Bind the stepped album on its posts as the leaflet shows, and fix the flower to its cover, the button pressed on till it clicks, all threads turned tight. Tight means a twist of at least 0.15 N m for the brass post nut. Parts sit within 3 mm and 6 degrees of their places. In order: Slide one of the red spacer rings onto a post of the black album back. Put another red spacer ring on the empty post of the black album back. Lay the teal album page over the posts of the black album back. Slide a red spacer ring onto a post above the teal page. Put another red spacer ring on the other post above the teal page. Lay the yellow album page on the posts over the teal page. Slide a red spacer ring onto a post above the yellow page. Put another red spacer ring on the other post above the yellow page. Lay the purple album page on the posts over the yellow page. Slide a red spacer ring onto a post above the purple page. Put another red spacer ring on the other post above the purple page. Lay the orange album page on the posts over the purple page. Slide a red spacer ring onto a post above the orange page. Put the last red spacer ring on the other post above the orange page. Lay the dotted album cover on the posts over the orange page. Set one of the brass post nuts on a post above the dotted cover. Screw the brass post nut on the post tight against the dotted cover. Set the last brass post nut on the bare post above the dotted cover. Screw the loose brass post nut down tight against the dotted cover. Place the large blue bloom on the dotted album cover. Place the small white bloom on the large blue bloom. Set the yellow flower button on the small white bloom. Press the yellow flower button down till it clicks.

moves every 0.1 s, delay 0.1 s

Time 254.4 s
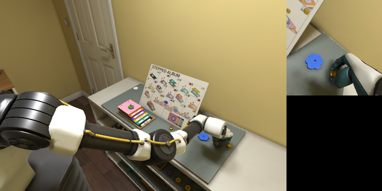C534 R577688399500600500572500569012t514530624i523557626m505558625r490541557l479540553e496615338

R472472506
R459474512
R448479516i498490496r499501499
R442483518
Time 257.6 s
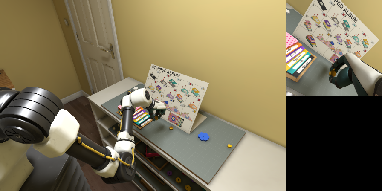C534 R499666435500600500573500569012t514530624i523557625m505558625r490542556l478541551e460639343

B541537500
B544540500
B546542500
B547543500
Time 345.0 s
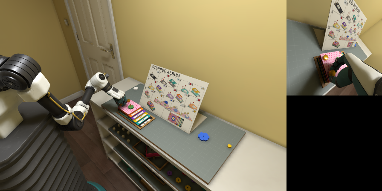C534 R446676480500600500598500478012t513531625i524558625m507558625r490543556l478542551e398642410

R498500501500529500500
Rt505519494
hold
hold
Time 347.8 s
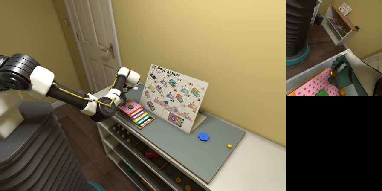C534 R446676480500600501402500520026t515526625i524567625m506567625r490540566l479539559e438626406

R499498497499496500500
hold
hold
hold
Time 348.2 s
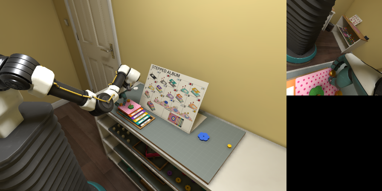C534 R446676480500600500400500504026t515526625i524567625m506567625r490540566l479539559e436625412

R499498500t500505500i500497500m500496500
R499498500500501499500t500506500i500495500m500495500
Rt500506500m500495500
R500499499500501500500t500501500i500495500m500495500
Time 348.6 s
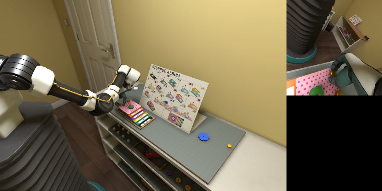C534 R446676480500600500400500505020t515529625i524564625m506564625r490540566l479539559e436625412

R499498499500502500500i500495500m500499500
R499498499500505500500t500500499i500495500
R500499499500523500500t500507498i499499499m500497498
R500500499500542500500t501514496i499497498m500493497r500500498l500500498
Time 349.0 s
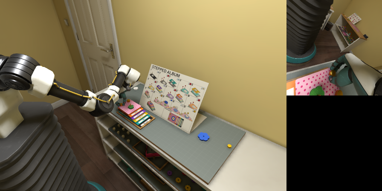C534 R446676480500600500401500512016t515529625i524559626m506562626r490540566l479539559e438626407

R500499499500551500500t502517495i499495497m500492497r500500497
R499498499501552500500t502517495i498492497m499491497r500500497l501500497
R499498499501551500500t502518494i498491497m499489496r500500497
R498498500501549500500r500500497l501501498
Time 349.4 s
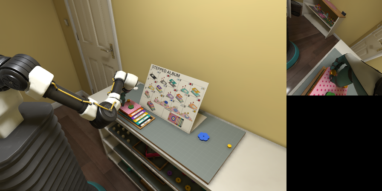C534 R446676480500600499432501574013t515534624i524561625m506562625r490540563l479539557e443626385

R498498500500548500500r500500497l500500498
R498498501500548500500i498491497m500490496r500500497l500500498
R498499501500549499500
R498498501501550499500t503518494r500501497l500501498
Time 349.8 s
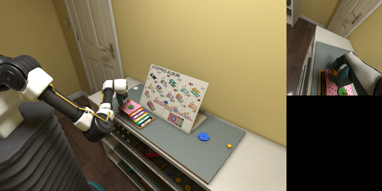C534 R446676480499600499495501600012t515533624i524560625m506561625r490540560l479540554e433634377

R499498500500552499500
R499499500500553499500
R499499500499555499500r500501499l500501498
R499499500499556499500
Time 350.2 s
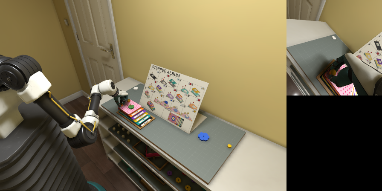C534 R446676480499600500556500583012t515533624i524560625m506561625r490541557l478541552e416642382

R499499500499555499500
R499499500499555500500t501518494m500491496r499501499
R499499500499555500500
R499499499500554500500
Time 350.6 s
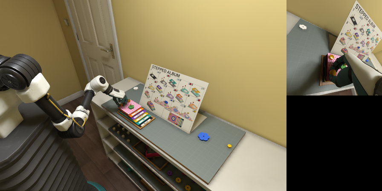C534 R446676480499600500598501518012t516533624i524560625m506561625r490542557l478541551e400645399

R499498499500548499500
R499498499499528499500
hold
R499498498500501500500
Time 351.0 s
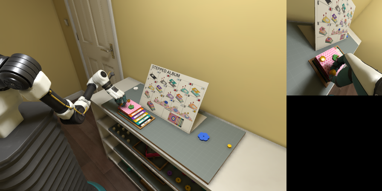C534 R446677480500600500590500456012t515533624i524560625m506561625r490542556l478541551e398640415

hold
hold
R499497499500496500500t501516495i499492498m500492497r500501500
R499496500500489500500t500507498i499496499m500496499
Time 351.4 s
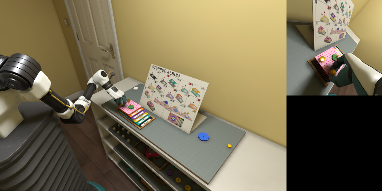C534 R446676480500600500589500455012t515533624i524560625m506561625r490542556l478541551e398640416

R499496500501472501500t500499500i500501500m500501500r500499500
R499497500501456501500t500497500i500503500m500502500r500499500
R500497498500448500500t500496500i500504500m500504500
R499497499500447499500t499495500i500505500m500505500r500499502l500499501
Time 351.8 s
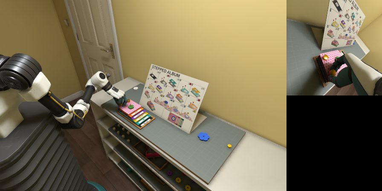C534 R446676480499600500600501490017t516530625i524562625m506563626r490542556l478541551e398643407

R499498500501446500500r500499506l501498505
R499499500501446500500t500498500l500499504
R499499500501446500500l501498504
R499499500500445501500t500501500r500500502l501499504
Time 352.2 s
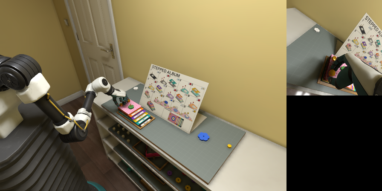C534 R446676480500600499578500562026t515526625i524567625m506567626r490541561l478540555e408645389

R498498500500447501500r500500502l501500504
R498498500501448501500r500500502
R498498500501450501500r500500502
R500498500500452501500r500500502l500500501
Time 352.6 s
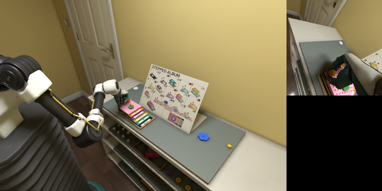C534 R446676480501600500514500599025t515527625i524567625m506567626r490541564l479539559e430636378

R500498501500453501500
R499499501500453501500
R499498501500452501500
R499498500499451501500
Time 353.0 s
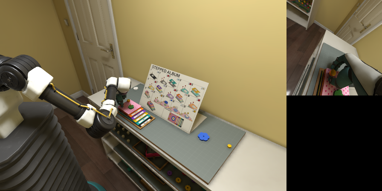C534 R446676480501600500448501585025t515527625i524567625m506567626r490541566l479539560e443627383

R499498500499449501500
R498498501500447501500
R498497501500452501500
R498497500499471501500
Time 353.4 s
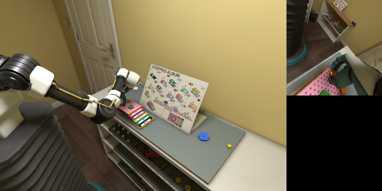C534 R446676480501600501404500529025t515527625i524567625m506567626r490541566l479539560e439626403

hold
R499498497
hold
Rt500503500i500498500m500497500
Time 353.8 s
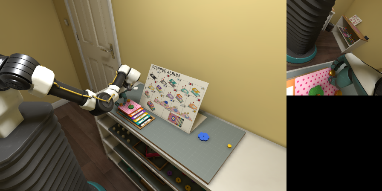C534 R446676480499600500400499504025t515527625i524567625m506567626r490541566l479539560e436625412

Rt500506500i500495500m500494500
R499499500500501499500
R499499499t500501500i500495500m500494500
R499498498500501500500t500499499i500495500m500494499
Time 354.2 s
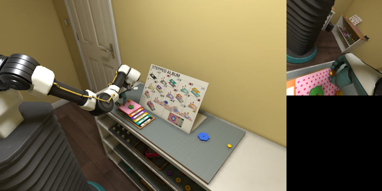C534 R446676480500600500400500505017t515530625i524562625m506562626r490541566l479539560e436625412

R499498498500501500500i500495500m500499499
R500499499500502500500
R500499499500517500500t500509498i499498499m500496498l500500499
R500499499500538499500t501515497i499496498m500492498r500500497l501500497
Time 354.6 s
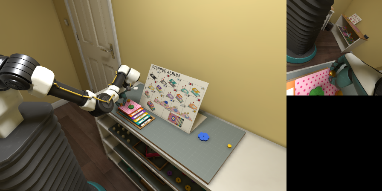C534 R446676480500600500400500507017t515528624i524559626m506561625r490541566l479539560e436625411

R500499499500550499500t501516496i498493497m499491497
R499498499501553500500t502516496i498491497m499490496r500500497
R499499499501552500500t502517495i498490497m499488495r500500497l501500497
R498498499501550500500m500489495
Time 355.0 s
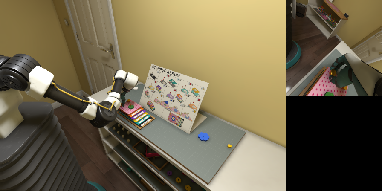C534 R446676480501600499423501563013t514532624i524559625m506560626r490540563l479539557e443626392

R498498500501548500500r500500497
R498499500501547500500t503516494i498491496r500501497l500500498
R499499500500548500500
R499499500500550500500
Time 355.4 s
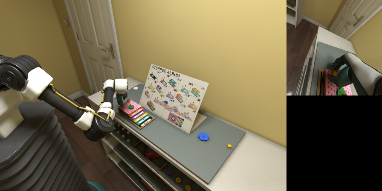C534 R446676480500600500481500598012t514532624i524558625m506560625r490540560l479539554e438630378

R499498500500552499500r500501498l500501498
R499498500500554499500
R499498500499554499500
R499498500499555499500r499501499l500501499
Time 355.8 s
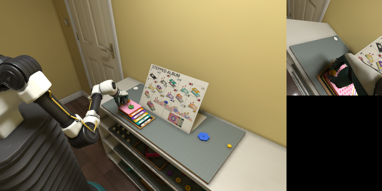C534 R446676480499600500551500586012t515532624i525559625m506560625r490542557l479540552e418642381

R499498500499555499500
R499499499499555499500
R499498499499555499500t502515496i498493498m499491497r500501499l500501500
R499498499500555500500t502512497i498494498m500493497
